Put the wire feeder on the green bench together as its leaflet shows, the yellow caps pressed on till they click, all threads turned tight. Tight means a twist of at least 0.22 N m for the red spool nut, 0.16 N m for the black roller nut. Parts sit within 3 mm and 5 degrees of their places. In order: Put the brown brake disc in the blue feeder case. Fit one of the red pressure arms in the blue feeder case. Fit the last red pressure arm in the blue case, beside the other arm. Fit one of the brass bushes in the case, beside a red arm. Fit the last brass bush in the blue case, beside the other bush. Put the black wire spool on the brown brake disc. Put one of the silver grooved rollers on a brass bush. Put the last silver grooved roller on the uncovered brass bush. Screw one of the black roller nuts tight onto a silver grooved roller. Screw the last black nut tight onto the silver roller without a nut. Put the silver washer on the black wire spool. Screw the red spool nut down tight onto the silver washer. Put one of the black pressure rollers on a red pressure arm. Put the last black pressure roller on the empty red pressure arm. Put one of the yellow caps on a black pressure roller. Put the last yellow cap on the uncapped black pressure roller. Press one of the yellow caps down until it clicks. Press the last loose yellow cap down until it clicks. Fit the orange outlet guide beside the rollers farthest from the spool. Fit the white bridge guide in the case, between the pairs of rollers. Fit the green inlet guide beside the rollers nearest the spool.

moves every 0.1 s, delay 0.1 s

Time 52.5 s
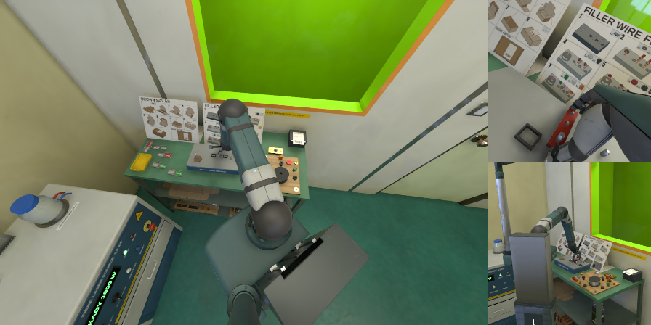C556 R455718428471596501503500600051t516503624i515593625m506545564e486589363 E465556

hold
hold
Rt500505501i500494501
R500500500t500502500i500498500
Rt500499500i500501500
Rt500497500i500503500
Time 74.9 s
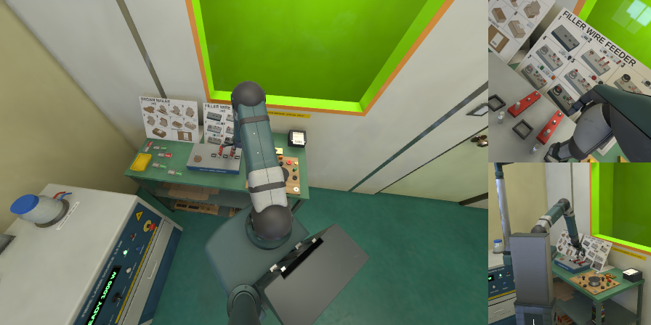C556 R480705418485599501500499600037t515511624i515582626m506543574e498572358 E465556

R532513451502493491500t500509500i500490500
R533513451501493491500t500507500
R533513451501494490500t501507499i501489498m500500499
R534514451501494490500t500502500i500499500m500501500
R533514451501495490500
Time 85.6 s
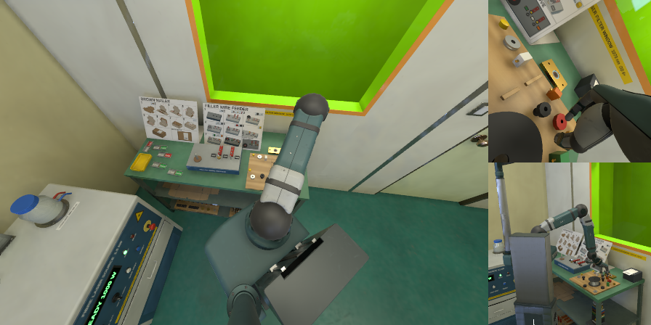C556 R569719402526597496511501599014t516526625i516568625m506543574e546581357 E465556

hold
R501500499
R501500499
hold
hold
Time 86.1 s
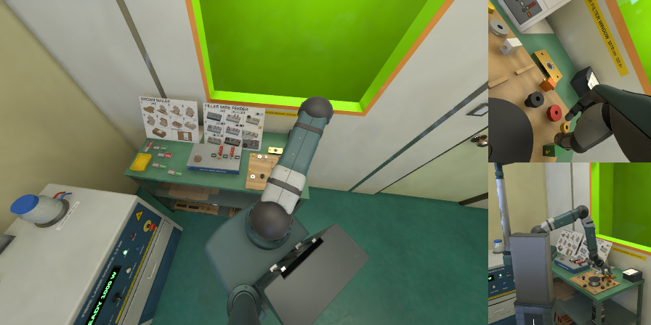C556 R573720402526596496514500599014t516526625i516568625m506543574e549582356 E465556

hold
hold
R507496505499501500500t499497500i499502500
R514493510
R522498516500502500500
R525507518500503500500t500499500i500501500
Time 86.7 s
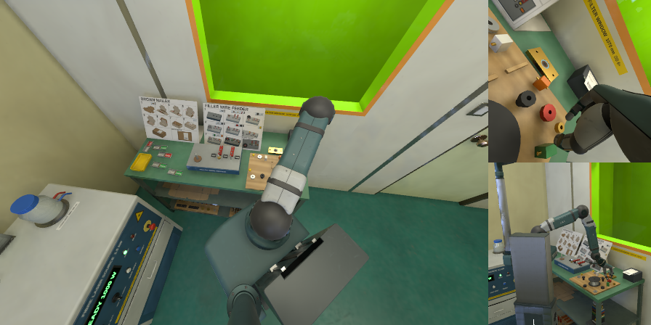C556 R579718405526596495516501599018t515523625i515570625m506544574e551583355 E465556

R520517514
R512523508
R504524503501501500500
R501521501
R500512500
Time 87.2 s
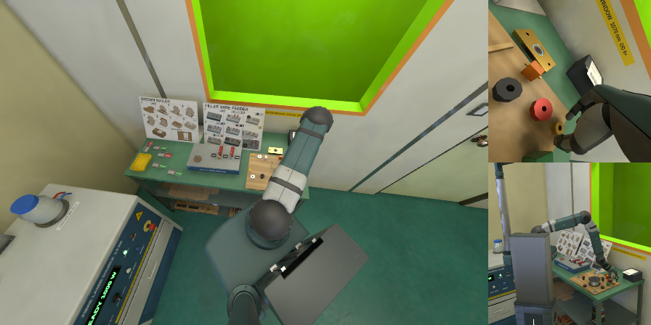C556 R584729409526596495519500598018t515523625i515570625m506544574e554594357 E465556

hold
hold
Rt500506500i500496500
R500501500
Rt500506500i500496500
Rt500507499i500496500
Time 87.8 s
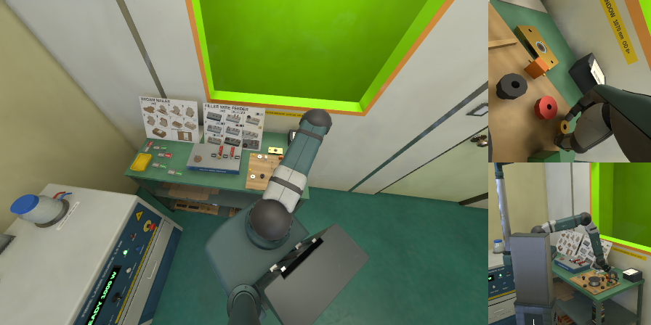C556 R584729409526596495519500598015t515525625i515567625m506544574e554595358 E465556

Rt500507499i500496500
Rt500507499i500496500
Rt501505500i500496500
Rt501501500i500499500
Rt501504499i501495499m500500498
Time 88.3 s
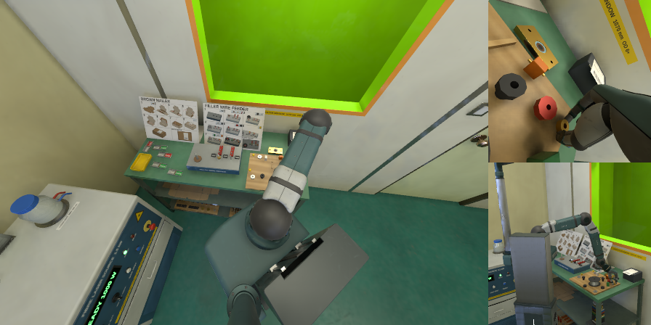C556 R584730409526596495519500598008t515530625i515563626m506544574e554595358 E465556

Rt501506498i501494498m500500497
R499499500t501508498i501492498m500500497
R499488499m500500497
R496476500500499500500t500505499i501493499m500500497
R482470500500496500500t500504499i500496499m500500497
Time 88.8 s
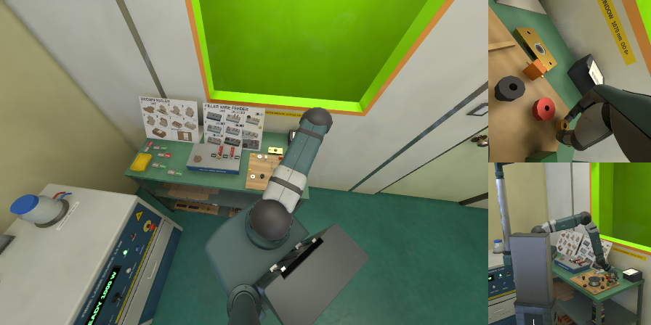C556 R584725409526596495518500598007t515531624i515562626m506544570e553590357 E465556

R465473500500493500500m500500497
R450479501500491500500
R441484501500489500500m500500499
R436487501499487500500
R435487501499487500500t500505499i501494499
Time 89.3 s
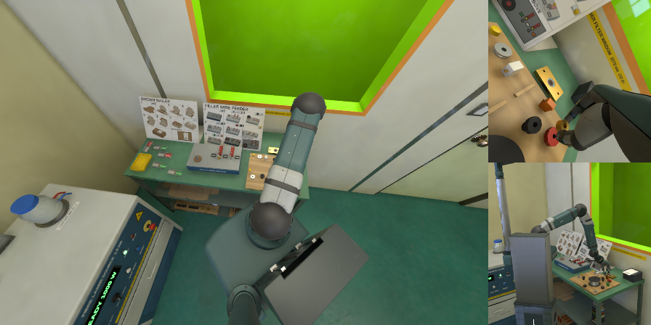C556 R562715410527596499504500600007t515531624i515563626m507544568e543580358 E465556

R435487501500487501500t500506498i501494498m500500499
R434486501500487501500t500507498i501493498
R434487501500486500500t500508498i501492498m500500498
R434487501500485500500
R434487501500485500500m500501498
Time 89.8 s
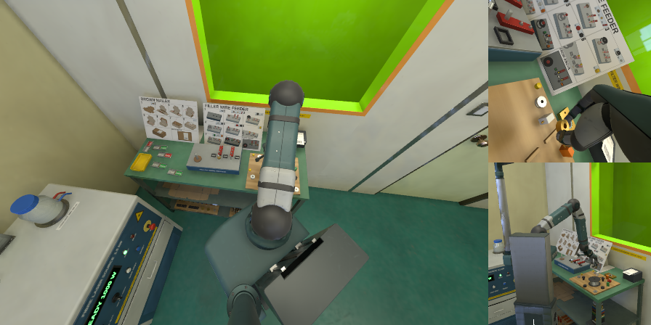C556 R530708410527596505480500598007t514531624i515562626m507544566e525572359 E465556

R434487501500486501500
R434487501500486501500
R434487500499486501500
R434486501499486500500
R434487500500486500500
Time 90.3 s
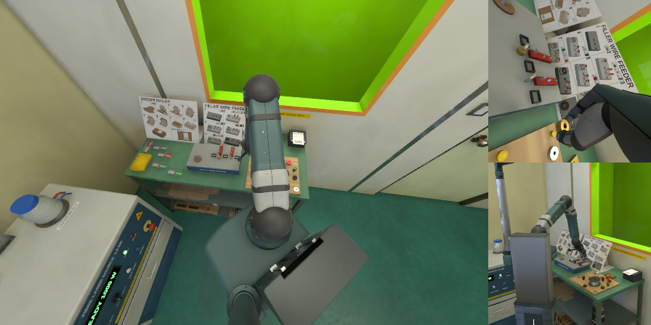C556 R498701411524596511456501590007t514531624i515562626m507545565e506566356 E465556

R436492501500487501500
R444501500500489501500
R463515500500493500500
R483525499
R495520499
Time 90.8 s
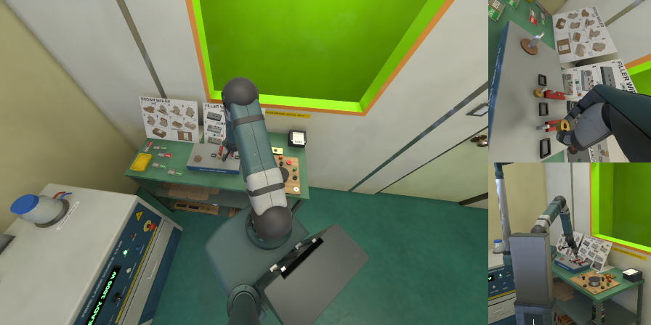C556 R474702412522596516440501580007t514531624i515562626m507545565e492566354 E465556

Rt501505499i501494498
R499501500501500500500t501504499i501495498m500499502
hold
R500500500500500500500t500505499m500499502
R500500500
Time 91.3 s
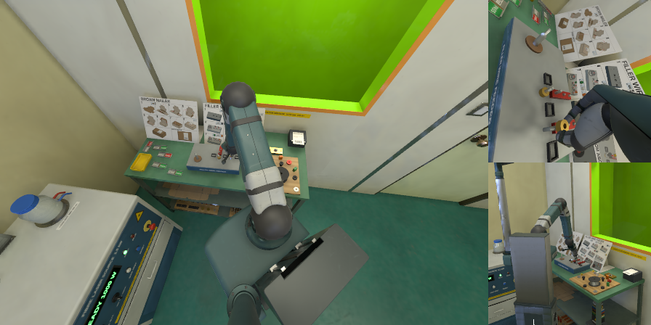C556 R473706411521596516440500580007t515530624i516562625m507544567e490571356 E465556

R500504500
R500510500
R501516500
R501520500
R500521500
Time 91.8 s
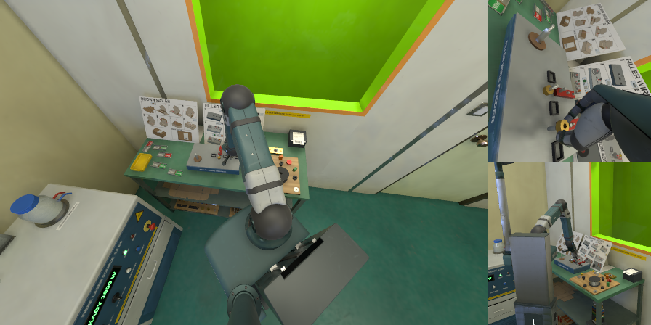C556 R473712411521596516440500580007t515530625i516562625m507544567e490576358 E465556

R500520500
R500513499
hold
hold
hold
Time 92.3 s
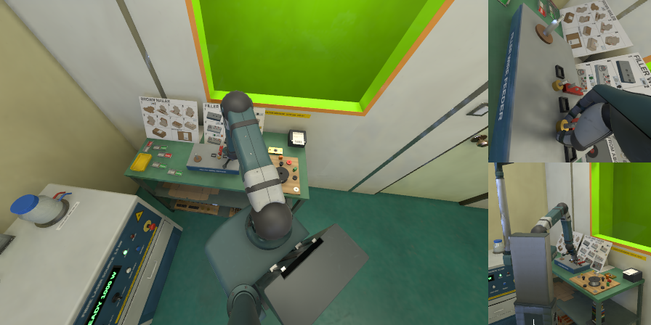C556 R473718411521596516440500580007t514530625i516562625m507544567e489581361 E465556

hold
hold
R500500501
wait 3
Rt500503500i500498500
Rt499500500i500499500
Rt500498500i500502500
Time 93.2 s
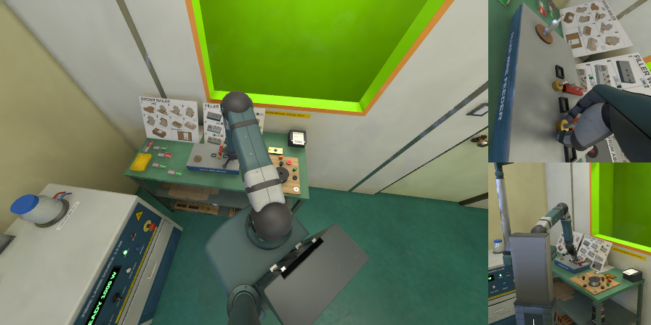C556 R473718412521596516440500580007t514530625i516562625m507544567e489581361 E465556

Rt500496500i500504500
hold
hold
Ri499504500
Ri499504500
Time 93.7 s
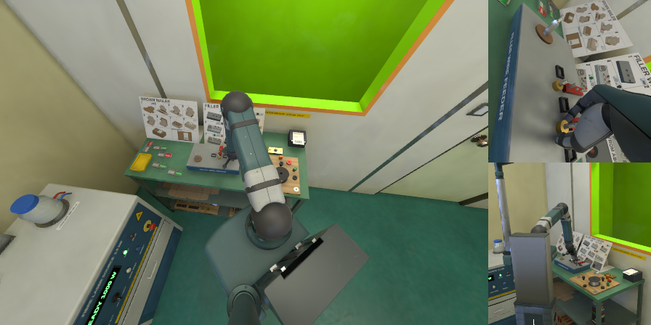C556 R473718412521596516440500580012t514526625i516564625m507544567e489581361 E465556

R500501501i499505500
Ri499505501
R500494501i499505501
R500482501t501499499i499505501
R500472501i499505501
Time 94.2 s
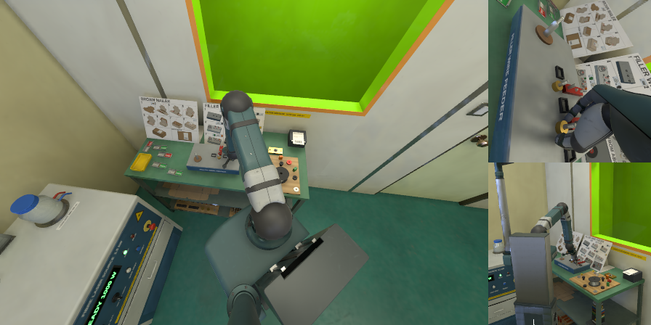C556 R473715411521596516440500580014t514526625i516566625m507544567e489578359 E465556

R500468501t500499500
R501476500t501500500i500499500m500500502
R500488500
Rt501501500m500500502
R500500501m500500502
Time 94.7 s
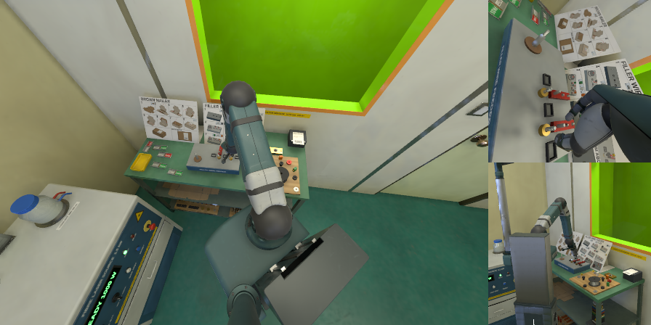C556 R473705411521596516440500580015t515525624i515568625m507544569e490570356 E465556

Ri500499500m500500502
Rm500500502
Rm499500504
Rt500493501i500510500m499501507
Rt499473501i500526499m498511525
Rt499454494i500549489m498546541
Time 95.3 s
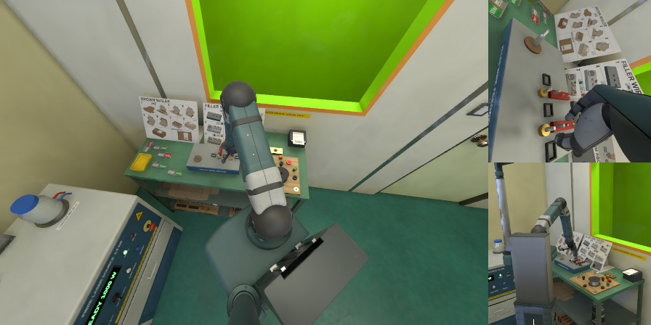C556 R473705412521596516440500580021t515522625i515573626m506544576e490570355 E465556

Rt500452486i504549483m496577531
Rt499463482i506532486m500575510
Rt500479485i505517489
Rt501491492i503507495m501518493
Rt501497496
